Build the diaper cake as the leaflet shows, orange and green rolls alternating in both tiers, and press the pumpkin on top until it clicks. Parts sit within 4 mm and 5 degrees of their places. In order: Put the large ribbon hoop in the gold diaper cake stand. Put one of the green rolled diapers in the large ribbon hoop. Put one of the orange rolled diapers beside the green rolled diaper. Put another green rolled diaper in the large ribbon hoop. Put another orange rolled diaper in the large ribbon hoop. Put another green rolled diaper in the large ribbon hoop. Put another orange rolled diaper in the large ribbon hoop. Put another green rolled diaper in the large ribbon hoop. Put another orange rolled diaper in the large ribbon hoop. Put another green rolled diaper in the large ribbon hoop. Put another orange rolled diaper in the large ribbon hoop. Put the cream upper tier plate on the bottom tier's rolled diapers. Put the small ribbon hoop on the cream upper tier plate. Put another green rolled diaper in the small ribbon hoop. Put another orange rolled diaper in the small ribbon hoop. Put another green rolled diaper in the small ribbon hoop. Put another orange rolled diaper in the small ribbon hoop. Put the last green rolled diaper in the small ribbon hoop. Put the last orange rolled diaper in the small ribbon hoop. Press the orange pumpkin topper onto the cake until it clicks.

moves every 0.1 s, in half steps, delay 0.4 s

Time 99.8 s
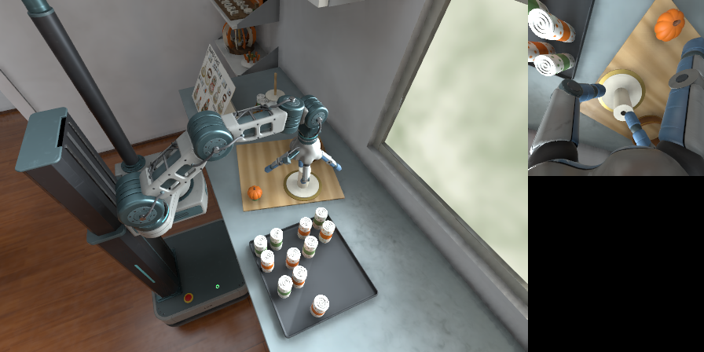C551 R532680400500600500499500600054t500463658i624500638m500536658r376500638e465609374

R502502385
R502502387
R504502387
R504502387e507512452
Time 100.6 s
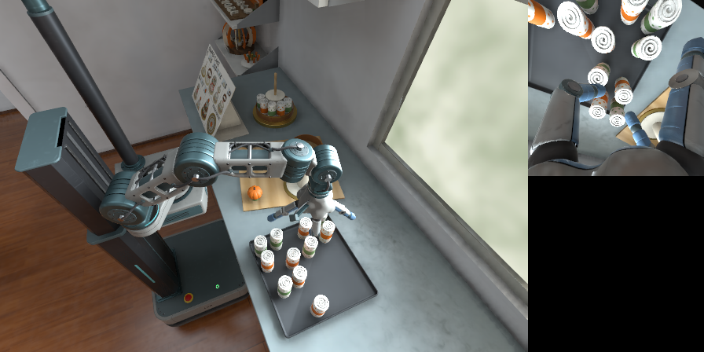C551 R534681349500600500499500600054t500463658i624500638m500536658r376500638e463610350

R504502387e517518450
R503502391e517522452
R504502402
R502502426
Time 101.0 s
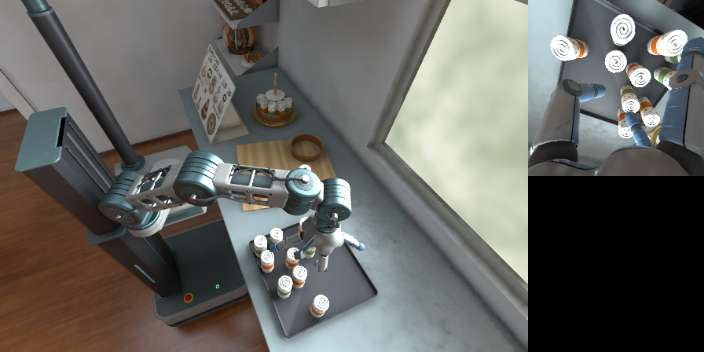C551 R535681328500600501499499600054t500463658i624500638m500536658r376500638e465613342

R502502454
R501500480
R501498494
hold
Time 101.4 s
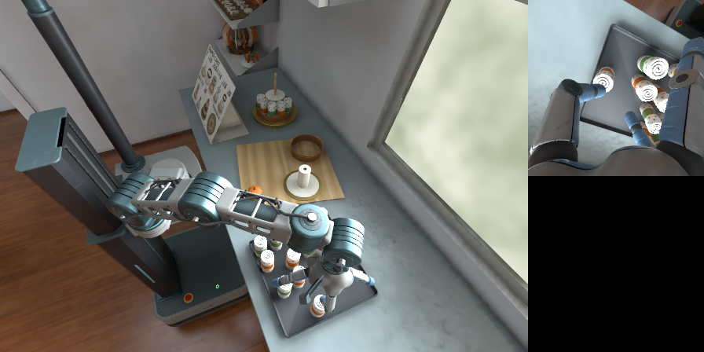C551 R536681305500600501499499600054t500463658i624500638m500536658r376500638e469617331

hold
hold
R500510500
R500520500
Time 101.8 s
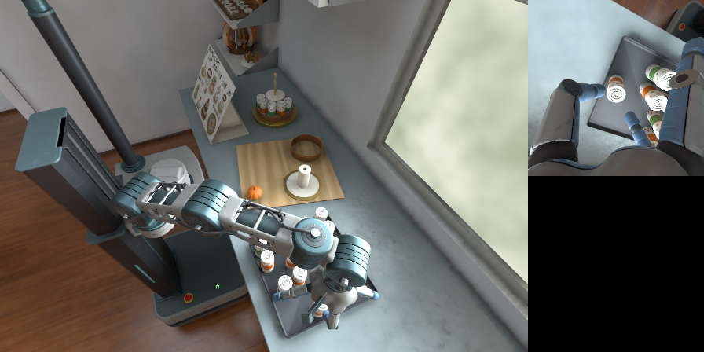C551 R536682298500600500499500600054t500463658i624500638m500536658r376500638e471618328

R498536500
R498544500t500506500m500493500
R500540500t500503500m500497499
R500526500i499500501m500496499r502500502
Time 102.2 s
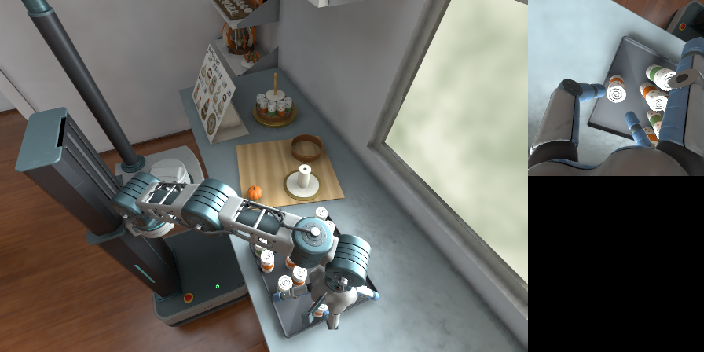C551 R536682298500600500499500600054t500463658i624500638m500536658r376500638e471618328

R500514500t500506500i500500499m500494500r500500499e498510500
Rt500506500m500495500r500500499e498508500
Rt500506500i501500499m500495500r499500499
Rt500501499m500498499
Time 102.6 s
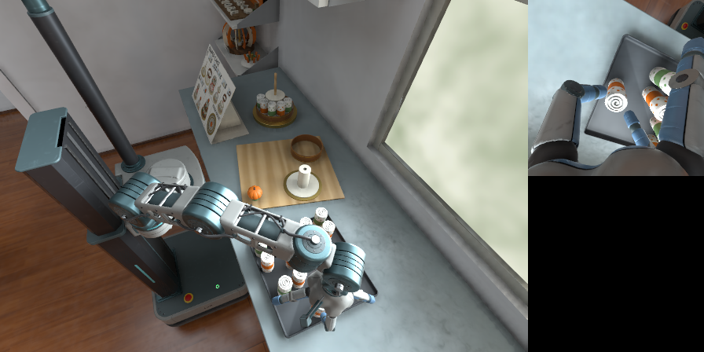C551 R536690298500600500499500600047t500467658i624500638m500532658r376500638e471621328

Rt500501499i499500501m500497499r501500501
R500492500i496500504r503500503
R500476500i495500504r504500504
R500450500i496500504r504500504
